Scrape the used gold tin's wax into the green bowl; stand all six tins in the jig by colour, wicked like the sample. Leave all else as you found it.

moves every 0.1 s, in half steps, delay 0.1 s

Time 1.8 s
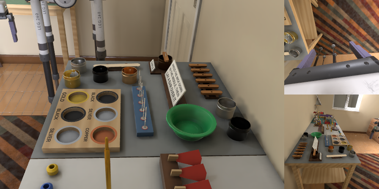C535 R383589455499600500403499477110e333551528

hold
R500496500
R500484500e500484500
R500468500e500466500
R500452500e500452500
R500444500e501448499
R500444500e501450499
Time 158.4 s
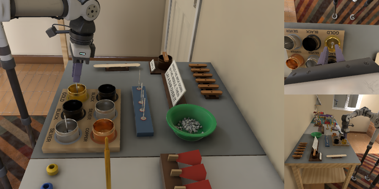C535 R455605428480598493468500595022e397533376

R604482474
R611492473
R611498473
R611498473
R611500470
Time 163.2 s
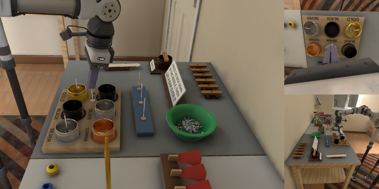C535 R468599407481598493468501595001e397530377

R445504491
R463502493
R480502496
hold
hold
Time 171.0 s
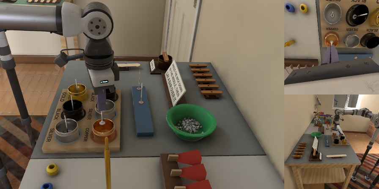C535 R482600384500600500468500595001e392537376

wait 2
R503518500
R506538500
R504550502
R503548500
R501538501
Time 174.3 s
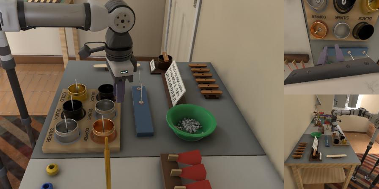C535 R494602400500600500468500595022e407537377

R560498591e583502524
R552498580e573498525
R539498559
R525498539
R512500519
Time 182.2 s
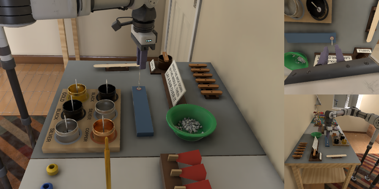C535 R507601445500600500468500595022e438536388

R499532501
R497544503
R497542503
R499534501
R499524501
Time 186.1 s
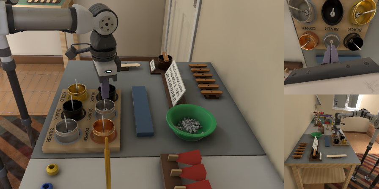C535 R481609407500600500468500595001e397540376

R500520500
R500516500
hold
hold
R500504500501500501521
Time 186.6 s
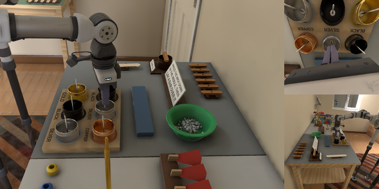C535 R481613407500600499468501595001e398542376

R500502500
hold
hold
hold
hold
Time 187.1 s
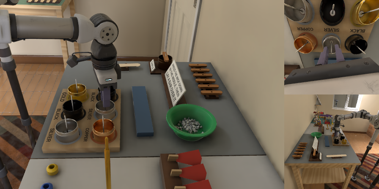C535 R481613407500600500468500595022e398542376

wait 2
R500488500
R500476500
R500462500
R507454502499502499510
R538458514500504494500
R574470530502506490500
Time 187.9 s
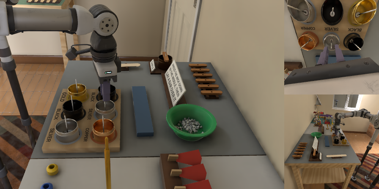C535 R481607407500600500468500595022e398538376

R598486540503508489500
R606496544503508486500
R606502544502508485500
R606502544502508485500
R606502544502508485500
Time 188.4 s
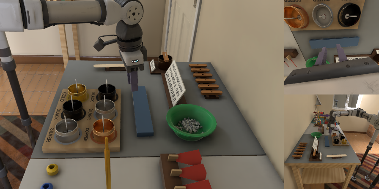C535 R504603416510599502474501597032e416539379

R606502544502508485500e577520530
R605502542502510485500
R605504542503510486500
R605508542502508485500
R605516542502508485500
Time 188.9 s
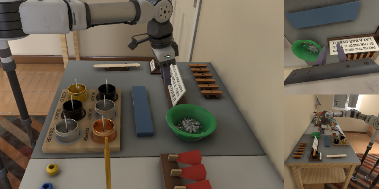C535 R531603427522597503482501598032e436543387

R603524541502508485500
R602532539502508485500
R599540539502508485500
R595544538503508486500
R582544533502506487500
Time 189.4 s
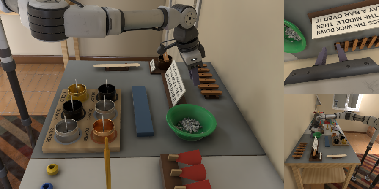C535 R557609438534594503489501599032e454549400

R568540527500506489500
R550530519500504492500
R535520511500504494500
R518508505
R507502502
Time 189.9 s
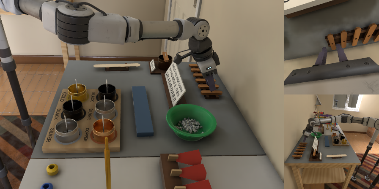C535 R573618444541591503494500600032e464555412

hold
hold
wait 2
R501518501
R503534503
R503540503
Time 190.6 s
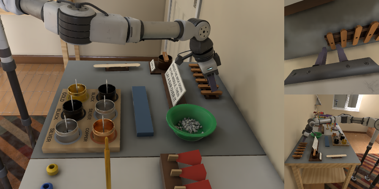C535 R574619444542591502494500600032e465556413

R501530501
R501516501
R500506500
hold
R500500500500500500468
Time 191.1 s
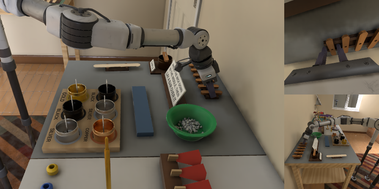C535 R574625445542591502494500600032e465559415

hold
hold
hold
hold
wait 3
R489478494
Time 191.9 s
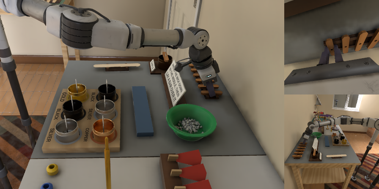C535 R574625445542591502494500600017e465559415

R476454486500496500500
R457432474500484500500
R439430467501472499500
R425434458503468500500
R415442453501468501500
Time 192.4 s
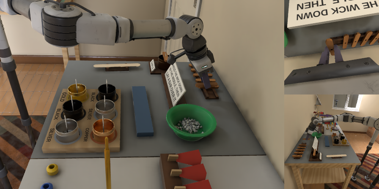C535 R564612439542590507482500598017e458553405

R413456450501466501500
R410468450501464501500
R406482448501462501500
R402490447500460500500
R399496444501460501500
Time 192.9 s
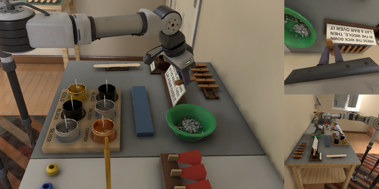C535 R542603427538591520453500588017e437550387

R399498444501460501500
R399498444501460501500
R397498445500460500500e409522475
R396498444501460501500
R397500442501460501500
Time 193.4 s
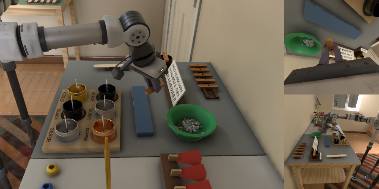C535 R516603413529591531426501567017e413554378

R397500442501460501500
R397500442500460500500
R396498441500460500500
R396500441501460501500
R396500441501460501500
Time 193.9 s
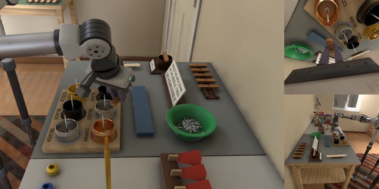C535 R490602398517591538408501539017e392557376

R397500442501460501500
R402500444500460500500
R407500447500462500500
R416502450501468501500
R427502456501474501500
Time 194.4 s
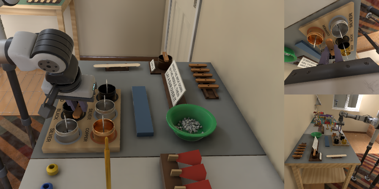C535 R465602384503591542400501506017e376557377

R445504467500482500500
R461504476500488500500
R479502489
R493500495499496501500
hold
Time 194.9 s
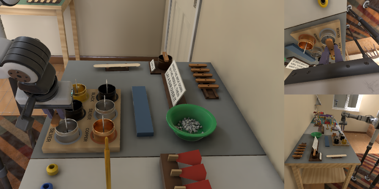C535 R454603378498590543400500494017e369557379

R500500500500500500500
hold
R500500500
hold
hold
R507504510
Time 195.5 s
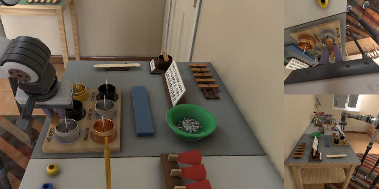C535 R454603378497591542400500494017e369557379

R514506517
R515508522
R515508519
R509510513
R504514504
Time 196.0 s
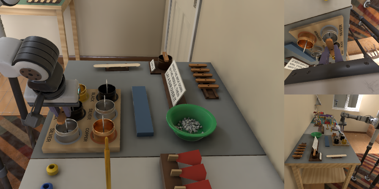C535 R457605382497591542400500494017e371558378

R500522500
R500528500
R500534500
R500536500
R500532500
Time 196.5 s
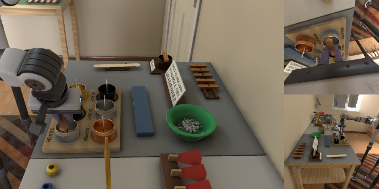C535 R457611382497591542400500494017e371561379

R500522500500500500510
R500512500
R500504500
R500502500
hold
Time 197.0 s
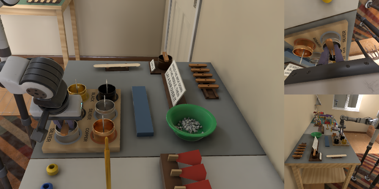C535 R457615382497591542400500494026e371563379

hold
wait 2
R500484500
R500468500
R500450500
R504442502500500500505
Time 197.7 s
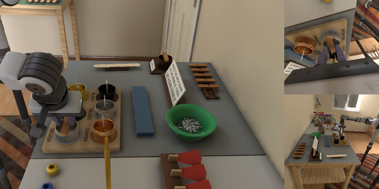C535 R457611382497591542400500494027e371562379

R522450515499506501500
R546468529499514501500
R568486544497526503500
R584494553497534503500
R594500560497538503500
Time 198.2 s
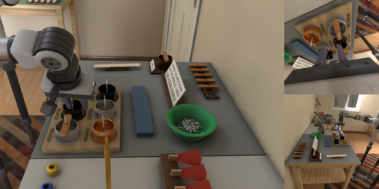C535 R465602387500591541400499503032e376557377

R600502563497540503500
R601504565496540504500
R601502565496540504500
R601502565496540501500
R602502563496540501500
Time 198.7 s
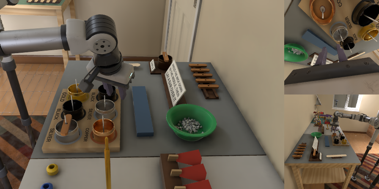C535 R493602405511593536408496540032e394554376

R602504563496540501500
R601502562497540503500
R600504563497540503500
R600504563496540504500
R601504562494540503500
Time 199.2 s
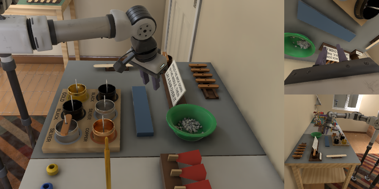C535 R518603421520594527427496569032e418551379

R601502562496540501500
R600506560496540501500
R600512560494540503500
R598520562494540503500
R597528560494540503500
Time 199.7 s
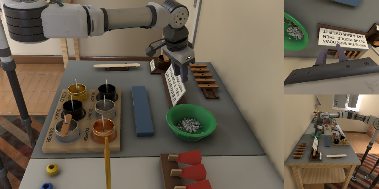C535 R544605437525596516455497589032e443546392

R594538557496538501500
R590544556496536501500
R580546548496532501500
R569542542496528501500
R553532530497522503500
